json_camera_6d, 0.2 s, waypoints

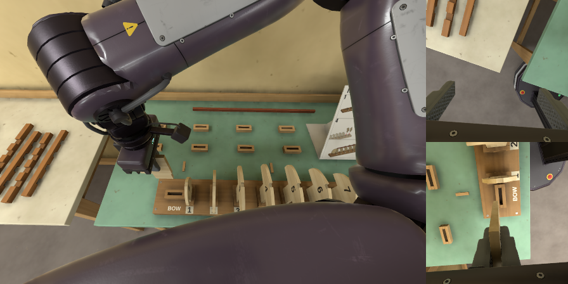R -139 53 411, -1 53 85, -2 85 -53, 8. L -554 41 347, 0 54 84, 97 -21 13, 110. Base. Head -14 57. Camera 647, 0 -54 -84
{"right": {"position": [-0.139, 0.053, 0.411], "rotation": [1.000, 0.024, -0.006, -0.024, 0.845, -0.534], "gripper": 0.008}, "left": {"position": [-0.554, 0.041, 0.347], "rotation": [-0.248, -0.817, 0.521, 0.969, -0.209, 0.134], "gripper": 0.110}, "base": [0.000, 0.000, 0.000], "head": [-0.250, 1.002]}

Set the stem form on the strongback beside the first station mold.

{"right": {"position": [-0.138, 0.059, 0.420], "rotation": [1.000, 0.024, -0.007, -0.023, 0.845, -0.534], "gripper": 0.000}, "left": {"position": [-0.553, 0.041, 0.346], "rotation": [-0.248, -0.817, 0.521, 0.969, -0.208, 0.135], "gripper": 0.110}, "base": [0.000, 0.000, 0.000], "head": [-0.249, 1.001]}
